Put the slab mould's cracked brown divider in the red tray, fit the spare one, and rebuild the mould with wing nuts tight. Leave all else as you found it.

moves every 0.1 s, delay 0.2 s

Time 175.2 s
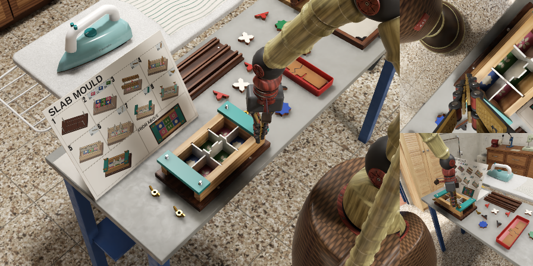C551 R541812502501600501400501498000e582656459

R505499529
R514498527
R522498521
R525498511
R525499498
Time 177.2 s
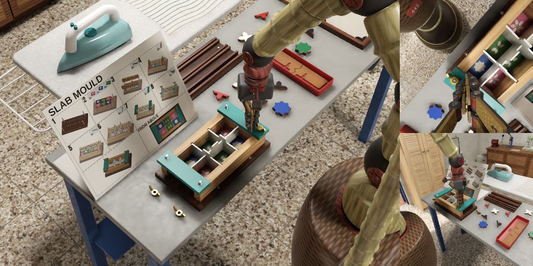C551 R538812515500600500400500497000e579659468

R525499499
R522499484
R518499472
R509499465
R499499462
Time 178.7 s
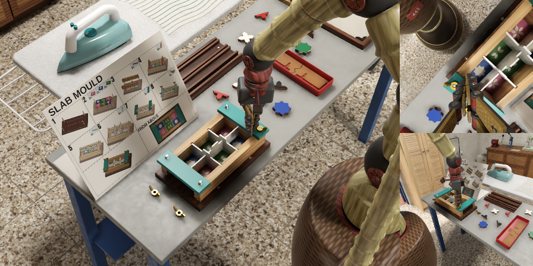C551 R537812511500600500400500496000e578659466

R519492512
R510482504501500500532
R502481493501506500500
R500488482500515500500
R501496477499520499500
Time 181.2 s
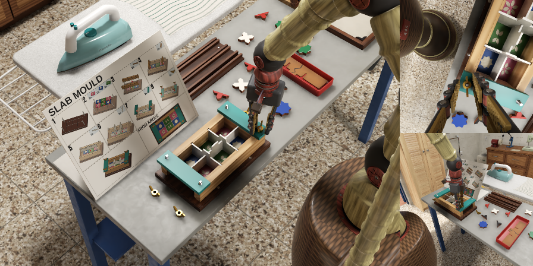C551 R544814509500600500405500532024e581658464

hold
hold
hold
hold
R501499500500513500500
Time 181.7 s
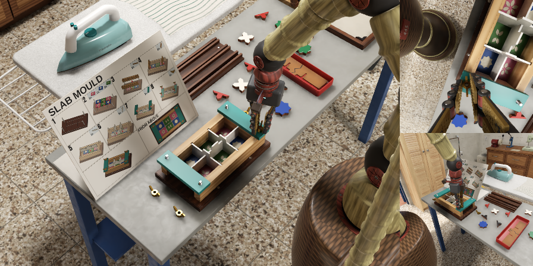C551 R544814510500600500405500532015e581658464

R501499500500534500500
R501499500500549501500
R501498500500553501500
R501498500500554500500
R502498500500554500500
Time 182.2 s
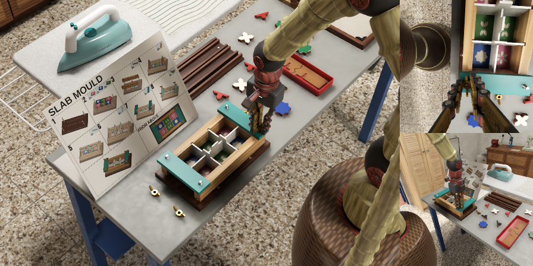C551 R544814509500600500433500574015e581658465

R502498500500546500500
R502498500500533500500
R502498499500519500500
hold
hold
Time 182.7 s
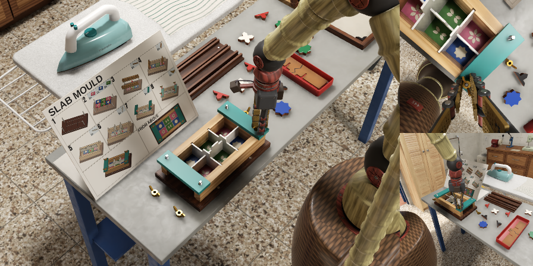C551 R544814510500600500500500600015e581658465

R502498499500502501515
hold
hold
R502498499501501500500
hold
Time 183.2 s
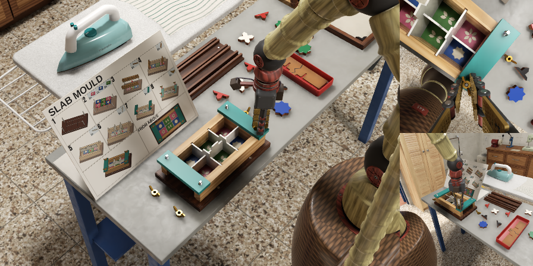C551 R544814510500600499506501600015e581658465

hold
hold
R500493500
R501484500
R501479500500487500500
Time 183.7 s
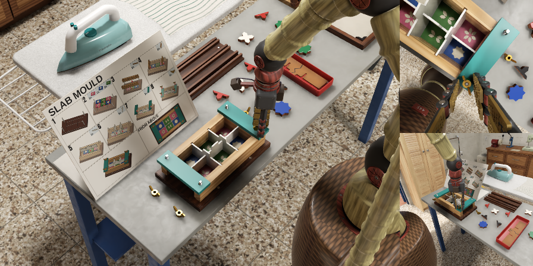C551 R544814509500600500507500600030e582657464

R502482500500468500504
R500487503500455500500
R499492506500451500500
R498495511500451500500
R498497514500451500500
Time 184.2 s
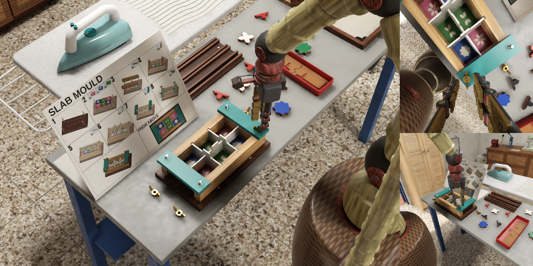C551 R544806510500600500461500592032e585654460

R498497516500450500500
R498497516500450500500
R498498515501450500500
R497499514501451501500
R497499514501451501500
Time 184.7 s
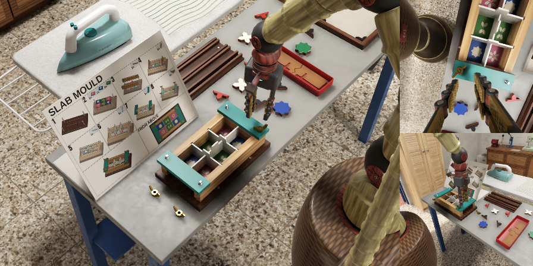C551 R542805517500600499406500535034e583655464

R498499515500450500500
R498499515500450500500
R498498515501450500500
R498498514501451500500
R497498514501451500500
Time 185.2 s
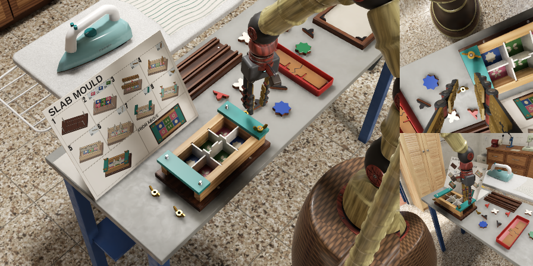C551 R540805525500600499415500448034e581657469

R497499514501450500500
R497499515501450500500
R498499514500450500500
R498500513500451500500
R498501511501451501500
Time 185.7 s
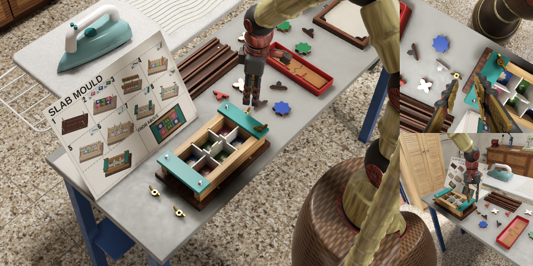C551 R538805534500600500497500400034e579660475

R498503510501451501500
R499508509501460500500
R499515509500475500500
R499526507500488500500
R500536504
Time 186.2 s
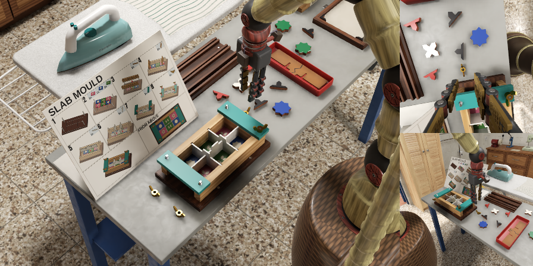C551 R537808540500600500570500429034e576664480

R501538501
R501532499
R501520498
hold
R501500499
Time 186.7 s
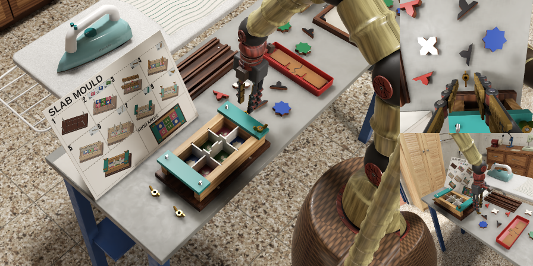C551 R536826541500600499574499433034e571673489

hold
R501499499500500500497
R500504500
R499512501
R498517501
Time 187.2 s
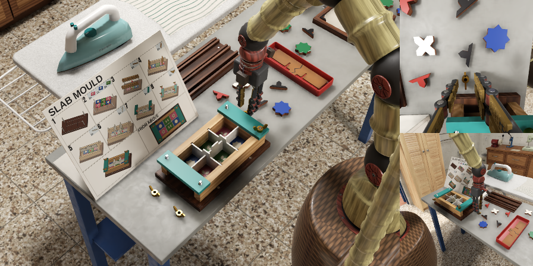C551 R536827541500600500574500433034e570673490

R499517500
R500511499501500500467
R501504499
hold
hold
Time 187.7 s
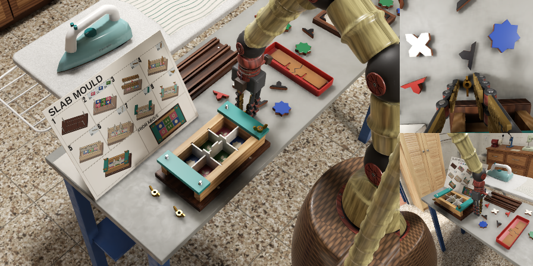C551 R535834542500600500574500433025e568678493

hold
hold
hold
hold
R501490500
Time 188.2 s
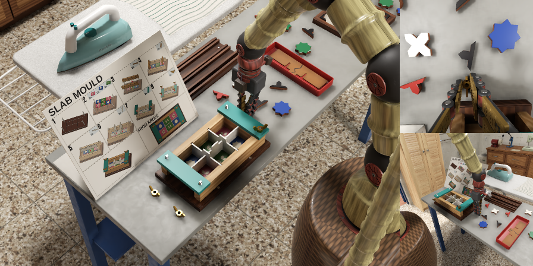C551 R536835542500600500574500433015e568678493

R501477500
R500459499500501501500
R501444498
R499442497500502500500
R495451495499503499500
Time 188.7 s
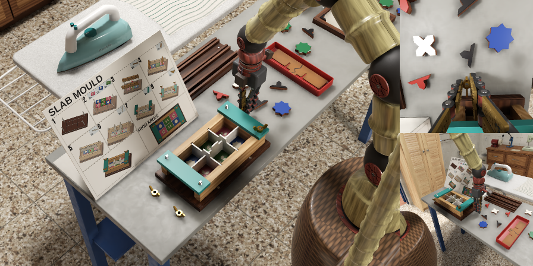C551 R536823542499600501574501432015e573669486

R484468488499503499500
R471482480499503500500
R464493474
R464497474500502500500
R474502479
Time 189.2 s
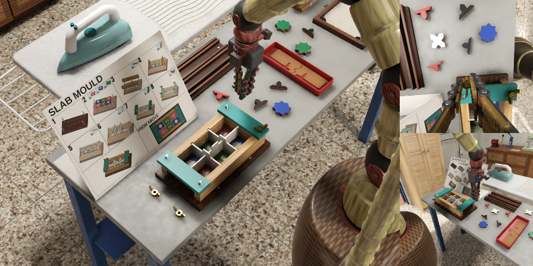C551 R527806536500600500570500429015e572662476

R486509488499501501500
R496510495499501501500
R500505499
hold
hold
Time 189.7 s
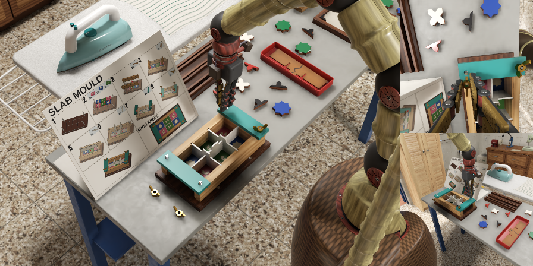C551 R517809528501600500569500427015e568664475

hold
R502499501
R506500505
R510500508
R510501507
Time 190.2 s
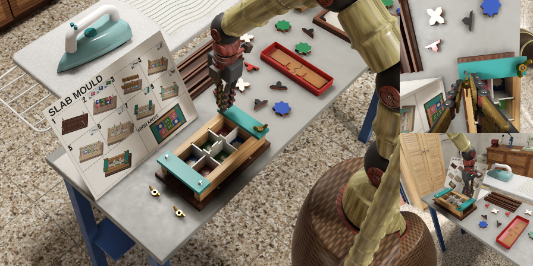C551 R517809528500600500569500427015e568664475

R507502504
R503503501
R501504500
R501505500
R501505500500503500500
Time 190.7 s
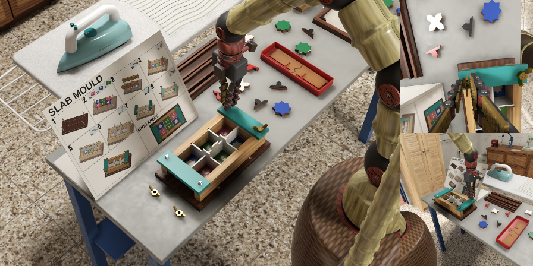C551 R521810531500600500569500427015e568665477

R501503500500521500500
R502500499500541500500
R502499499500551501500
R502499499500552500500
R502499499500553500500
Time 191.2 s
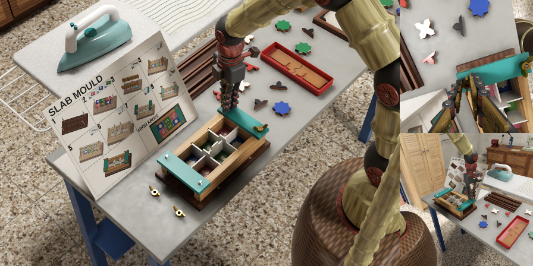C551 R520813531500600500536500407015e568666478

R502499499500553500500
R501499499499553500500
R501499499499552500500
R501499499500553500500
R501499499500553500500
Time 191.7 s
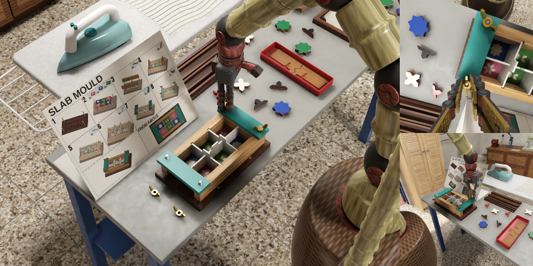C551 R521813531500600500452500412015e568666478

R501499499499553501500
R501499499500549501500
R501499499500531500500
R501499499500512500500
hold
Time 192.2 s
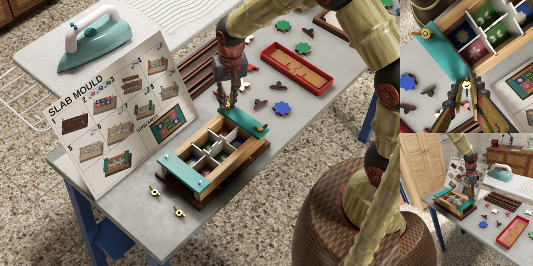C551 R521813531500600500401500486015e568666478

hold
R501499500499500500510
R501499500500500500509
hold
hold
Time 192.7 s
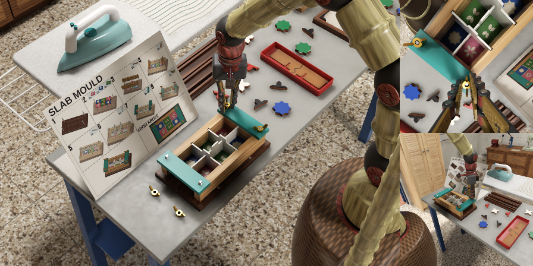C551 R521813531500600500400500497015e567666478

hold
hold
hold
hold
R501497499500500501476
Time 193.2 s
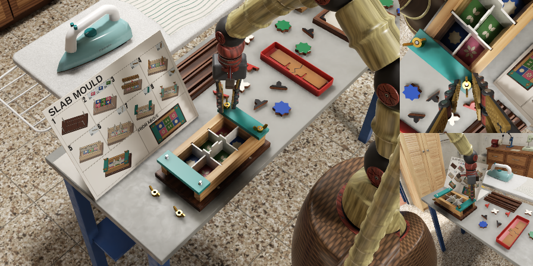C551 R521813531500600500400500497024e567666478

R501488499
R502479500
R506477500500501500500
R512482499
R519495499
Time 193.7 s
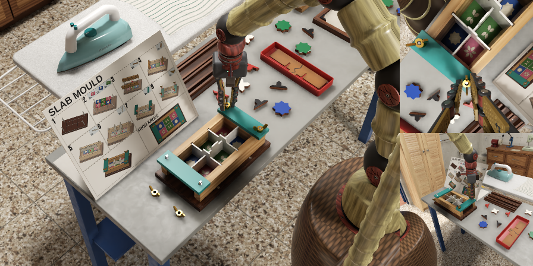C551 R521808531500600500400500497006e570663475

R518503501
R512512502
R505516499500501500500
R499511485
R494502473500500500500
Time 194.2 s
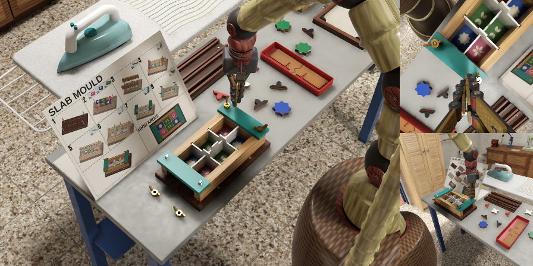C551 R527808531499600500400499498000e573662475

R487497473
R481498484
R477500500
R476500512
R481499522
